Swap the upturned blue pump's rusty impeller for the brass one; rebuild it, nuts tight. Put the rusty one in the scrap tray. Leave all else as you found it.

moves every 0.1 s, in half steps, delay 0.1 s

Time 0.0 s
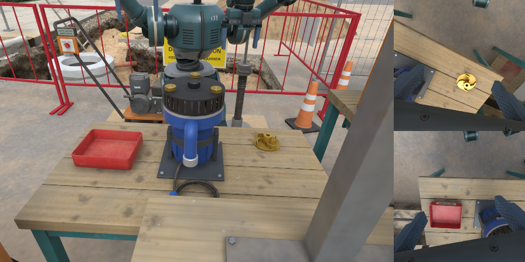C532 R450533486500600500597500523110e401496540 L540553486501600500597499522110e590510540

hold
B503500498
B513500493
B525500486
B537499480
B548499475
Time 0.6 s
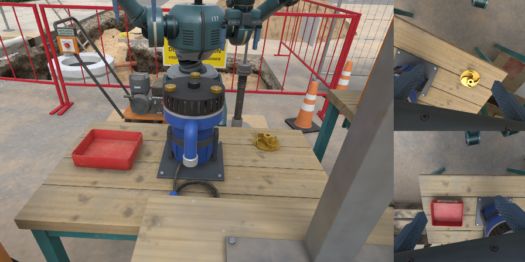C532 R448532479500600500598500519110e401496534 L537553475501600500598499519110e590510527

B556498470
B561498467
B563498465
B563498466
B561498467
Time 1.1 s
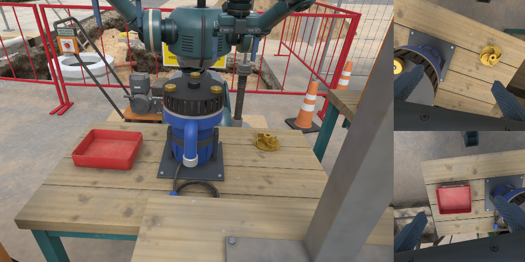C532 R439533453500600500600500507110e399496514 L528553439501600500600499506110e586510484

B556498470
B548498473
B538499479
B528500485
B515500492
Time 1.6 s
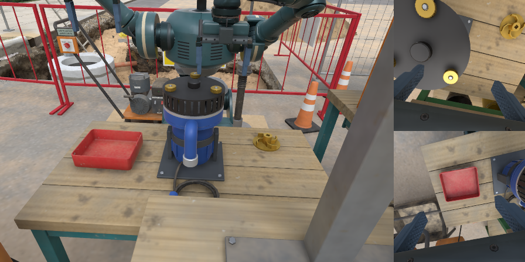C532 R431533436500600500600500499110e397496501 L518554414501600500600499498110e580510456

hold
hold
hold
hold
hold
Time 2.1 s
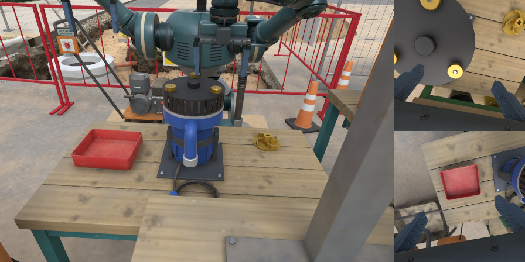C532 R430533435500600500600500498110e396496499 L517553412501600500600499497110e579510451

hold
R490508506492512508500
R478516509484526516500
R467522517473538521500
R461530521465546521500
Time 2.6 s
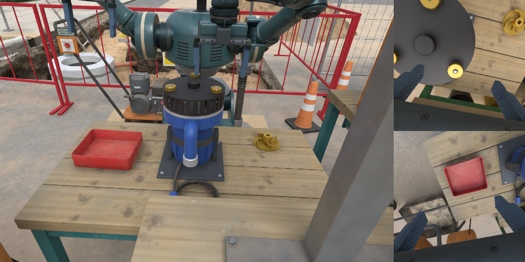C532 R427535436491599492599507484110e395496502 L517553412501600500600499497110e579510451

R457542529458552513500
R457552537454556501500
R467568543459556479500
R485578544467550459500
R503568532487534450500
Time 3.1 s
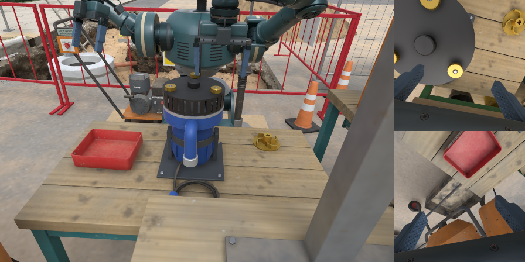C532 R417551446485591462575485435110e378516524 L517553412501600500600499497110e579510451

R513548518505518448500
R516536512513510448500
R522530509521498449500e472646441
R528524503525484449500e488620438
R526514501525478459500e498512492
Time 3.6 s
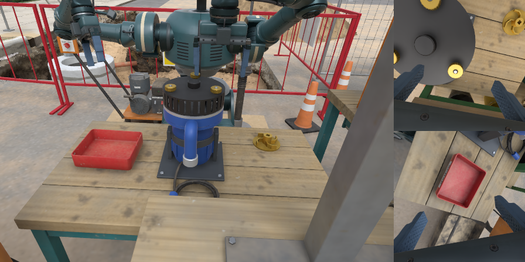C532 R421561449524593472559463428110e369545518 L517553412501600500600499497110e579510451

R524502497519478475500e507408534
R522496495515478482500e515382526
R524494489510476486500e522398499
R529490483508476496500e529404475
R533486481508476506500e537402459
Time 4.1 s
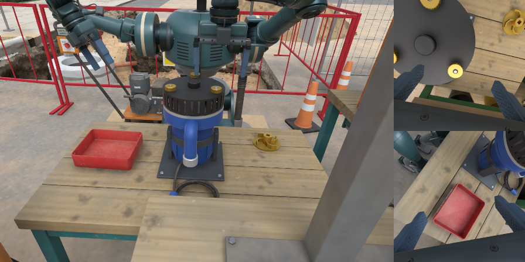C532 R429561447546589496567462437110e373526517 L517553412501600500600499497110e579510451

R533486479506482516500
R525488479501490524500
R517490476499496530500
R507496474497504536500
R495508472497514540500e549446473
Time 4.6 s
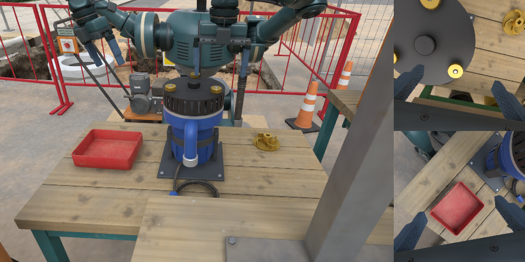C532 R435558441524597502579481442110e387504506 L517553412501600500600499497110e579510451

R483520471497518538500e541462471
R475532477499518530500e523486471
R476532485501516520500e507500476
R486520494502508510500e500504486
hold
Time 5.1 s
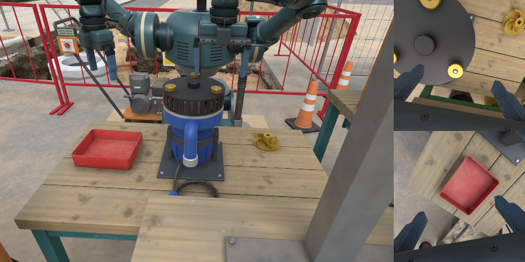C532 R430564435501600500573500432110e392499500 L517553412501600500600499497110e579510451

hold
hold
hold
R493506518500500498500
R485512538498498496500
R480520557496498488500
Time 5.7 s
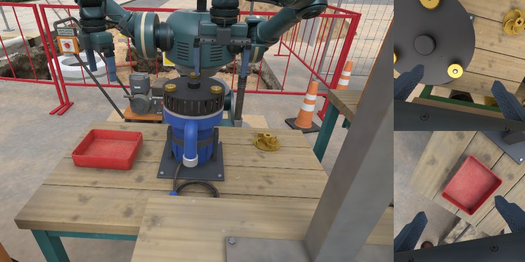C532 R429565438501600500573499432110e391500501 L517554412501600500600499497110e579510451

R484524566495500480500
R495524552491502470500
R503518532489504460500
R508510514491504460500
R510504498493502468500
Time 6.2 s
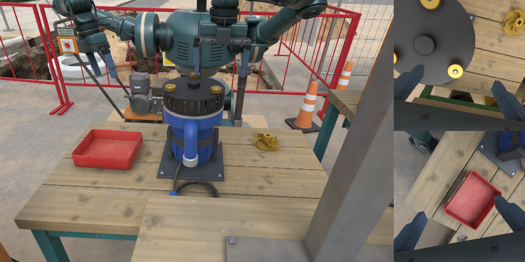C532 R427571451530595490567472432110e371533519 L517553412501600500600499497110e579510451

R508500486493500476500
R509498482493498478500e491624464
R507500472491494482500e497604456
R507506460488488490500e505568454
R511502460484480508500e512554436
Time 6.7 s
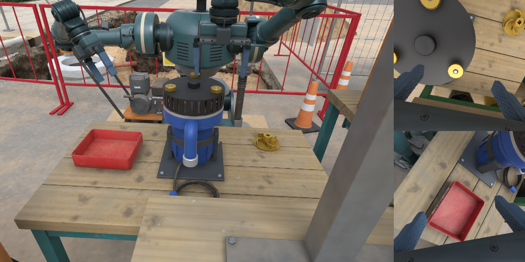C532 R429571444548586485564454438110e369559510 L517553412501600500600499497110e579511451

R513500464481478525500
R511498468479480537500
R511488472477482547500e529504411
R509476474476486555500e524474419
R505470482483494550500e522460433
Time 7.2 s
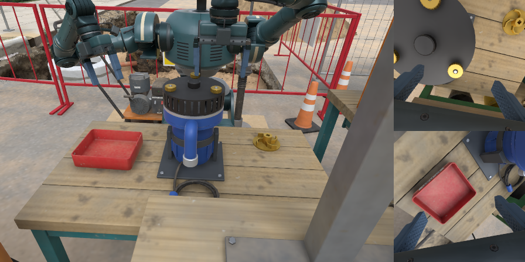C532 R431570436523594475585468458110e375566491 L517554412501600500600499497110e579510451

R502474490493502536500e515452454
R500482496505510524500e509438472
R496488500516518516500e504430488 Le502500500
R494496504526528505500e504440494
R492500504532534495500e502452500
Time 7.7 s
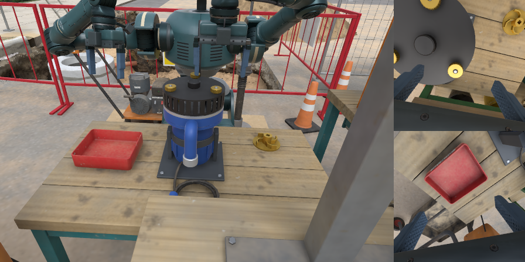C532 R431564435495597478587494450110e379551480 L517553412501600500600499497110e579510451

R492502504530534489500e502462504
R494500502524528489500e500474506
R496500502514516492500
hold
R500500500
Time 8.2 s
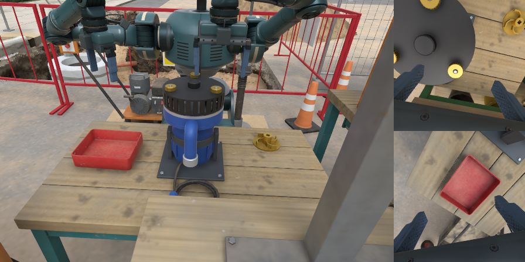C532 R430564435500600500572500431110e379542480 L517553412501600500600499497110e579511451

hold
R504500500500504500460 L502500500
R516496500500524500460e502478502 L516500506500494500500
R532492501498550500460e508454502 L536500515500486502500
R552486501498578502460e518454487 L569496528500474502500
R566482504500598500460e529464469 L597496537500464500500
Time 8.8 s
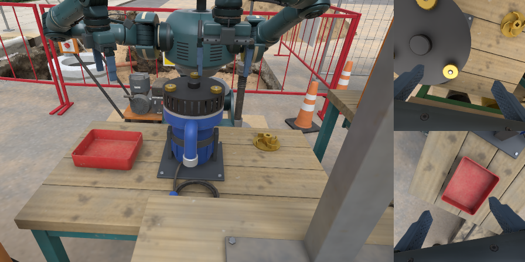C532 R435563435500600500552500415083e382535479 L522553414500600500600500504110e588510454

R570482504500608500465e535464465 L615496543500458500500
R570482502500612500500e537460467 L621496547502454500500
R570484502500612500500e541458469 L623494550502454500500
R572484502500612500500e543456471 L623494550502454500500
R572486502498610500500e547456475 L619496547500456498500
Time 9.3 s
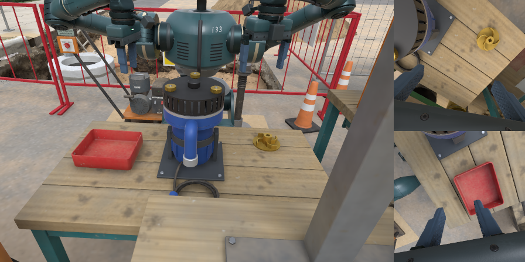C532 R454559436500600500456500410044e392524470 L553552426499600500590501543110e615514472

R572488502498612500500e549456477 L609496543500460498500
R572490504500612500500e553454482 L581496532502470498500
R572490502500610498500 L551498519502482498500
R570492502498610500500 L524498507500492498500
R570494502498610500500 L506498502500498500500
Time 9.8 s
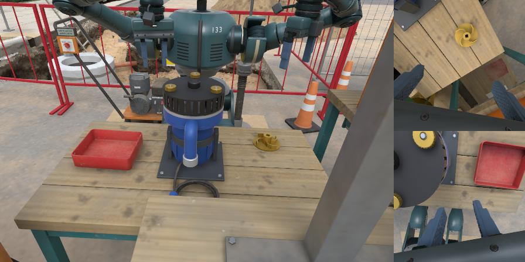C532 R473556437500600500400500491044e407511465 L575552435500600500575500566110e626522484

R572496502500610500500e562452498 L500500500
R572496502500612498500e566450502
R572496502498610498500
R570496502498608500500
R558498502500588500500
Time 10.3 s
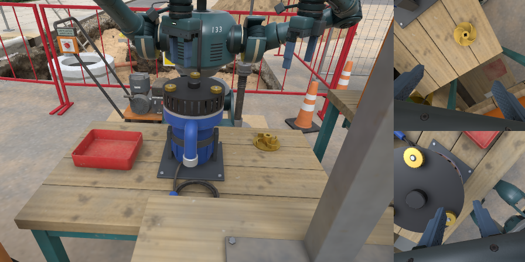C532 R493555437500600500441500581044e425499465 L575552435500600500575500567110e626522484

R542498501500566498500
R522498501500536498500
R506498500500512500500
R500500500
hold
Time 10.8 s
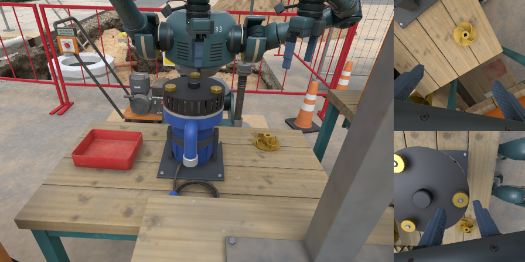C532 R501554438500600500478500598044e431496466 L575552435500600500575500567110e626522484

R500502500
R500514500
R502528502
R502540502
R502546502
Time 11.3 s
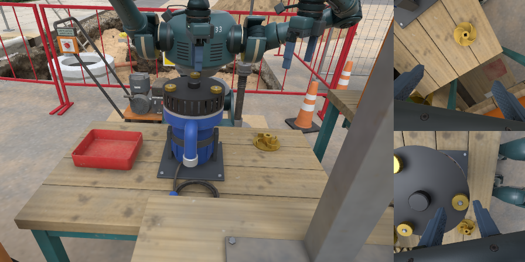C532 R501559438500600500478500597044e431497464 L575552435500600500575500567110e626522484

R502540502
R500526500500500500460
R500512500500500500460
R500504500500500500460
hold
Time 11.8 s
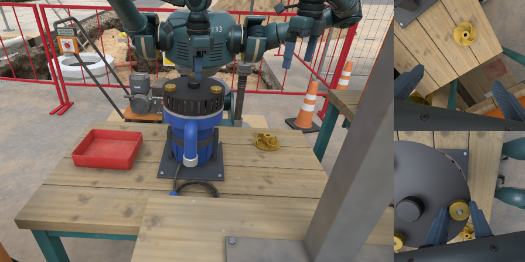C532 R501565439500600500478500597028e431499463 L575552435500600500575500567110e626521484

hold
hold
R500504498500492500500
R500504498500452500500
R500504498500408500500
R502504498500384500500
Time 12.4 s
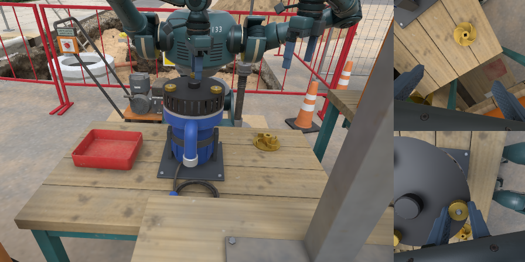C532 R501565439500600500464500593027e431500462 L575552435500600500575500567110e626522484

R502504496500380500500e491534476
R504504494500380500500
R504504494500380500500
R506506494500378500500
R508506494502380500500
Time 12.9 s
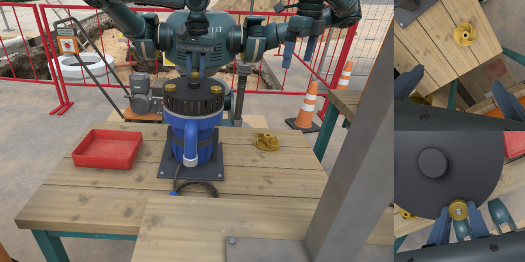C532 R500565439500600499401500512027e428509456 L575551435500600500575500567110e626522484

R510506494502378500500
R512506494500380498500e505530482
R512506494500380498500
R514506496500380498500
R516506496502378498500
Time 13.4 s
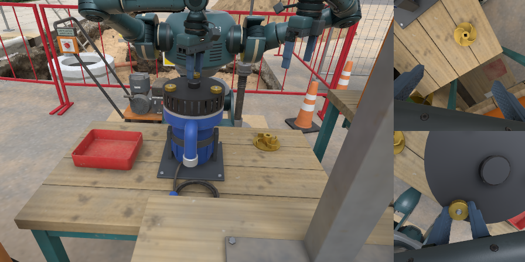C532 R499565439499600500453499412027e427519450 L575551435500600500575500567110e626522484

R518506499502378498500
R518506501502380496500
R518506503502380496500e506528486
R518506505502380496500e506514492
R518506505504380496500e506506496
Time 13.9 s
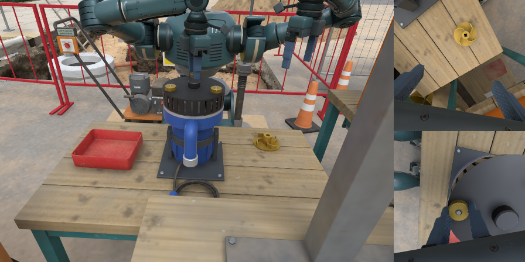C532 R499565438498600499548500412027e428525447 L575551435500600500575500567110e626522484

R516506506504378498500e506508496
R516506508504378498500e504502498
R514506508504378498500e506506496
R512504508504380500500e506506496
R510506508504378500500e508506496
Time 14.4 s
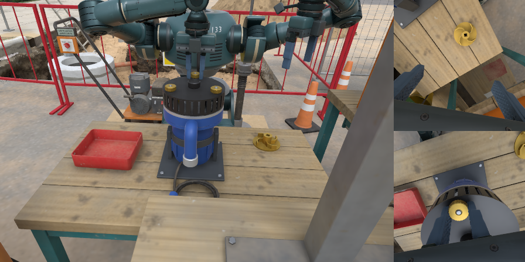C532 R500565437500600498599500513027e428526447 L575552435500600500575500567110e626522484

R510506508504378500500e508512494
R508506508504378502500e510522490
R506506508504388502500e510526488
R506506506502428500500e506518492
R506506506502472500500
